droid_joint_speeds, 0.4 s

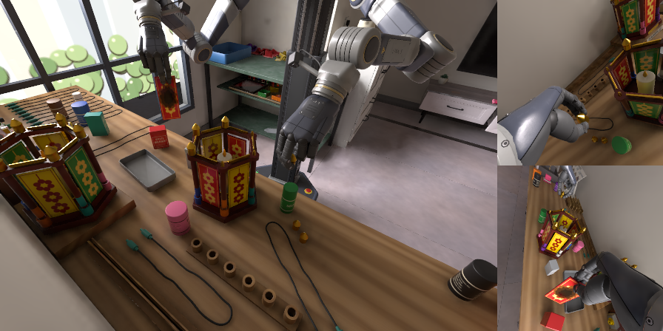R joints 42 46 -34 90 55 -97 -34, 529 -245 1052, 0 0 -100, 70 71 0, 0, tips 15 39 123, 23 50 125, 6 51 125, -10 43 56, -22 42 51. L joints 40 67 -73 72 55 -62 12, 642 203 1003, -1 -1 -100, -96 27 1, 11, tips 15 -33 124, 23 -58 125, 6 -58 125, -10 -42 56, -22 -42 51. Torso joints 666. Base. Camera 1035 294 1307, -69 -34 -64, -47 88 4

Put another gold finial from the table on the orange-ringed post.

[0.00, -0.01, 0.00, 0.00, 0.00, 0.00, 0.00, 1.00, 0.000, 0.000, 0.000, 0.000, 0.000, 0.000, 0.000, 0.000, 0.000, 0.000, 0.000, 0.000, 0.000, 0.000, 0.000, -0.75, 0.18, 0.03, -0.51, -0.23, 0.01, 0.55, 1.00, 0.000, 0.000, 0.000, 0.000, 0.000, 0.000, 0.000, 0.000, 0.000, 0.001, -0.004, -0.002, 0.000, 0.000, 0.000, 0.002, 0.000, 0.000, 0.000]
